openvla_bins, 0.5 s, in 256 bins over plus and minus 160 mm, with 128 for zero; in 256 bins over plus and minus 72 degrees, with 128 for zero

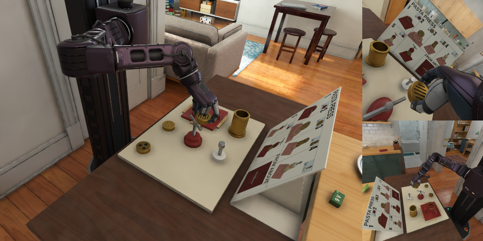R 70 -15 740, -7 79 62, 84 37 -38, 41, tips 13 12 105, 20 66 105, 5 66 105, -8 34 48, -18 35 43. Base. Camera 1449, 7 -79 -61

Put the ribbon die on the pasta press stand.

149 65 206 128 128 127 85 128 128 128 128 128 128 128 128 128 128 129 127 128 129 127 128 128 128
